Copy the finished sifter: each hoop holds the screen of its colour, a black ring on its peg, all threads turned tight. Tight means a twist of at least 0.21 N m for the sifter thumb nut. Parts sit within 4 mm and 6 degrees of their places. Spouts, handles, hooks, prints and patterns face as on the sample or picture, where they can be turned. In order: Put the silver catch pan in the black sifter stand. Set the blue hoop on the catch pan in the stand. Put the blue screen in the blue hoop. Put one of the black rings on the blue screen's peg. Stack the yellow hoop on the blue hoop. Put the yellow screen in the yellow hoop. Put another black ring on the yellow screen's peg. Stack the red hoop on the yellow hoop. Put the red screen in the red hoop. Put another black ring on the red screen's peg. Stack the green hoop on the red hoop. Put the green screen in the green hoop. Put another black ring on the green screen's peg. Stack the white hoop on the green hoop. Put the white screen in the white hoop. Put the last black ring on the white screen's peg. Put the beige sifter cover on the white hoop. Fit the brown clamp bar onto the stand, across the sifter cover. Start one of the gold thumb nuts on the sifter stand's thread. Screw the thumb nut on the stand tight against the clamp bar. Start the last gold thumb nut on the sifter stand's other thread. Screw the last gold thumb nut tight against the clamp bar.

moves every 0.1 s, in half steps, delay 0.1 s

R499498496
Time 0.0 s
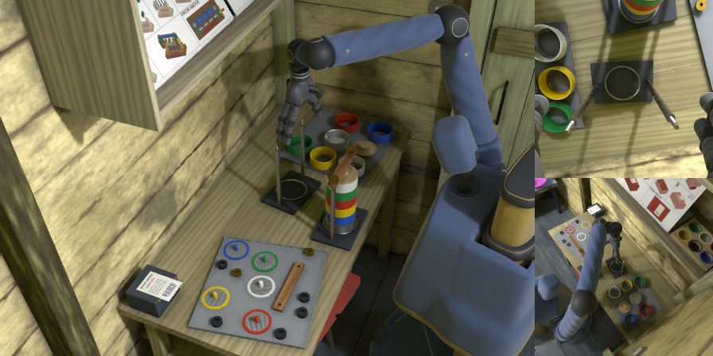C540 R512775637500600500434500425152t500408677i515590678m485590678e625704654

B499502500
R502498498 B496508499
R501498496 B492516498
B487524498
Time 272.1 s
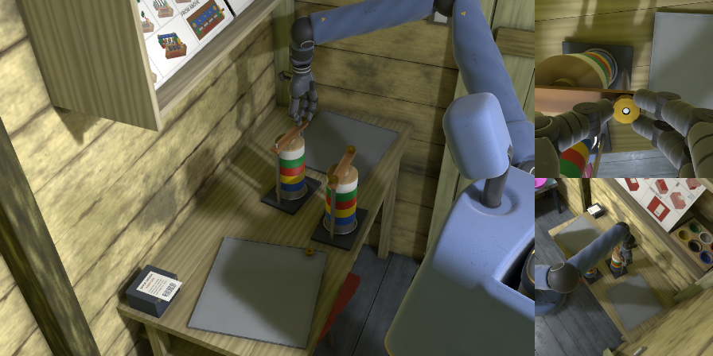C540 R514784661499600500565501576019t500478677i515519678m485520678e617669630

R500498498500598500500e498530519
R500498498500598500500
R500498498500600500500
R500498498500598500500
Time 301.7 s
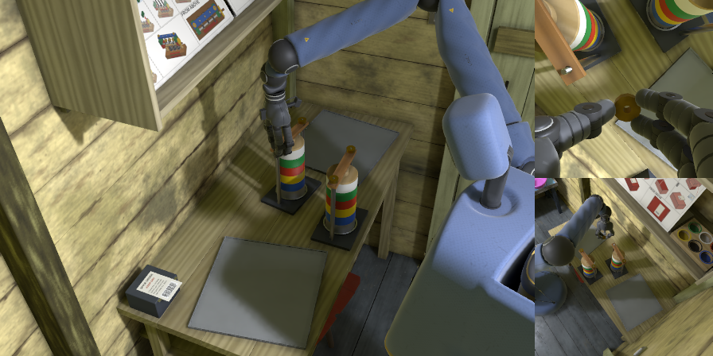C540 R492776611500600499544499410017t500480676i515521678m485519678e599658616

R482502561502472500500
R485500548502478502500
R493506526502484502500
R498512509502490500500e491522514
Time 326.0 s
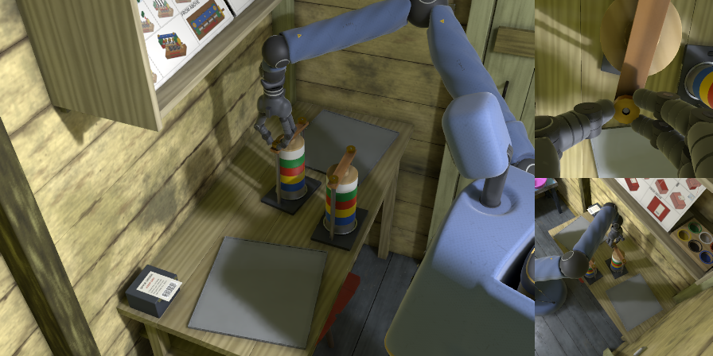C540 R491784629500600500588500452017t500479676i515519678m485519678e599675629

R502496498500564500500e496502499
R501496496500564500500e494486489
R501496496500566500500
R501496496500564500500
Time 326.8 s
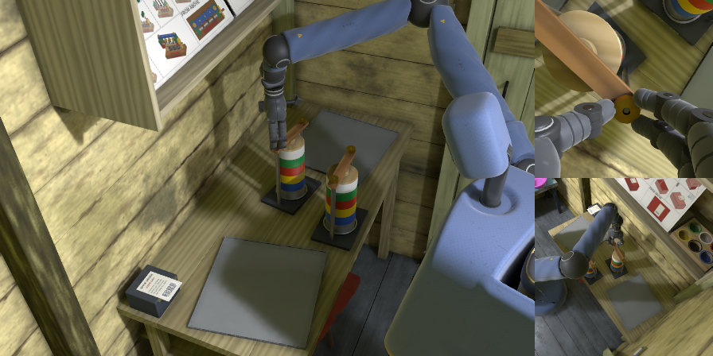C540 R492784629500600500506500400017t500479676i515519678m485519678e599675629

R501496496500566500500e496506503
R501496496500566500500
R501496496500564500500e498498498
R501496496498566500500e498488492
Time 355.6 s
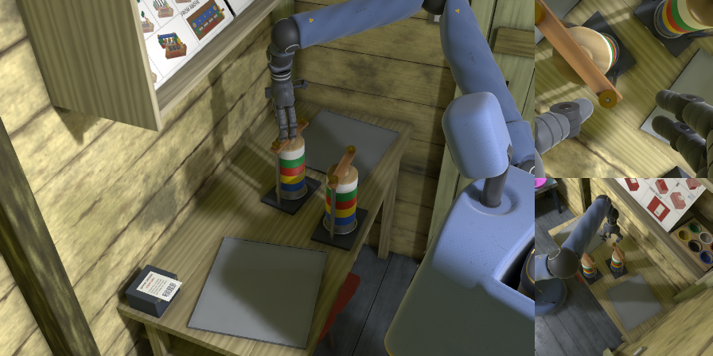C540 R498767623499600500524501403067t500454676i515544678m485544679e606664624

R531468463i500501500
R525474470
R516482480
R511488485
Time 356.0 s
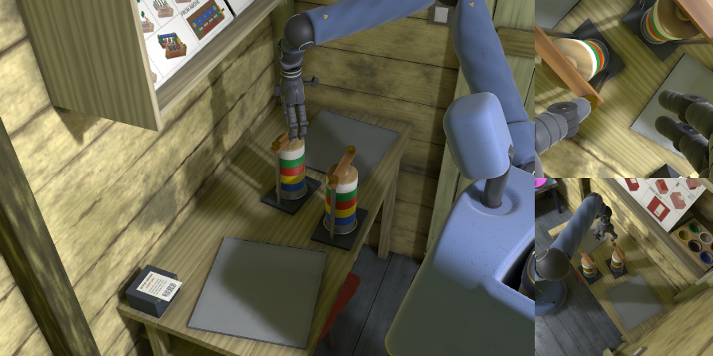C540 R505761616499600501524501403070t500453676i515545678m485546678e614656620

R506494491
hold
hold
hold
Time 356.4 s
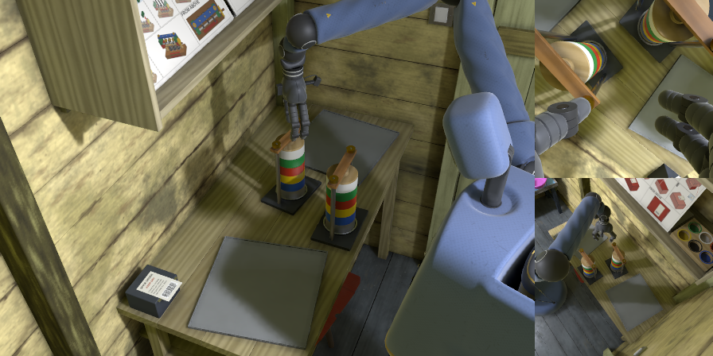C540 R506760615500600500524500403070t500453676i515545678m485546678e615656620

hold
R501496496
hold
hold
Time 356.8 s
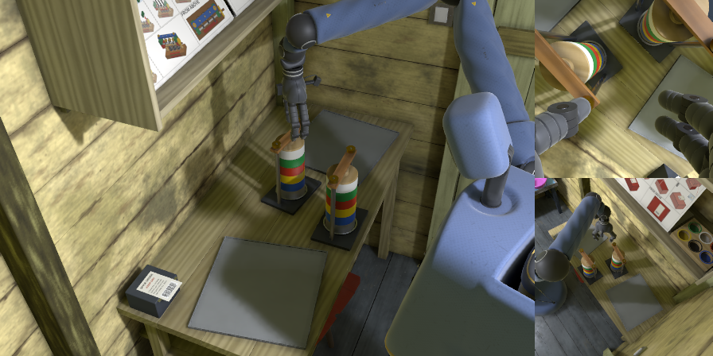C540 R506760615500600500524500403070t500453676i515545678m485546678e615656620

hold
hold
hold
hold
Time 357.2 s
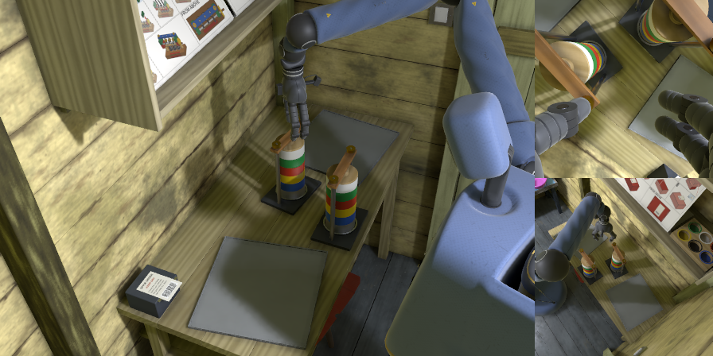C540 R506760615500600500524500403070t500453676i515545678m485546678e615656620

done
